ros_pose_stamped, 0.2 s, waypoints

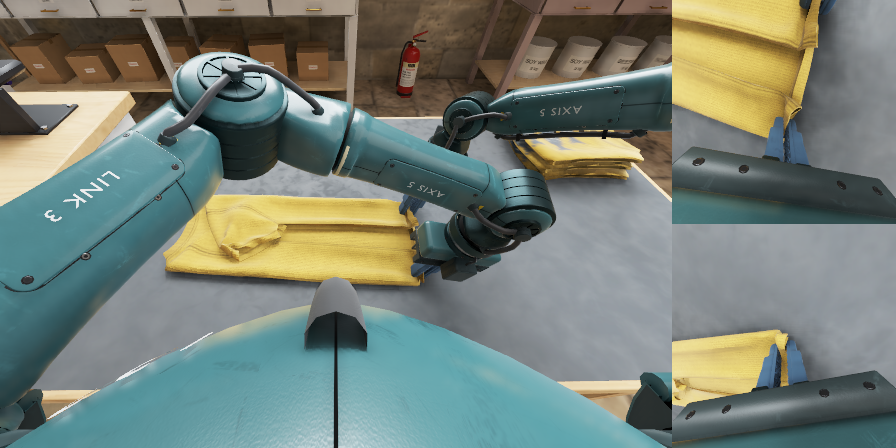R 476 -150 855, -3 24 -97, -2 -97 -24, 10. L 333 -148 856, 14 24 -96, -1 -97 -24, 4. Base. Head 0 52. Camera 103 -1 1278, 62 0 -79, 0 -100 0
right_pose: {position: {x: 0.4759, y: -0.1496, z: 0.8555}, orientation: {x: -0.992, y: 0.010, z: 0.014, w: 0.123}}
right_gripper: {position: 0.0099}
left_pose: {position: {x: 0.3328, y: -0.1476, z: 0.8558}, orientation: {x: -0.990, y: 0.012, z: -0.069, w: 0.122}}
left_gripper: {position: 0.0044}
base: {forward: 0.0000, left: 0.0000, turn_left: 0.000}
head: {pan: 0.000, tilt: 0.906}

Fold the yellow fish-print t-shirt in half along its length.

right_pose: {position: {x: 0.4760, y: -0.1447, z: 0.8503}, orientation: {x: -0.988, y: 0.008, z: 0.019, w: 0.151}}
right_gripper: {position: 0.0082}
left_pose: {position: {x: 0.3335, y: -0.1431, z: 0.8507}, orientation: {x: -0.987, y: 0.014, z: -0.063, w: 0.149}}
left_gripper: {position: 0.0032}
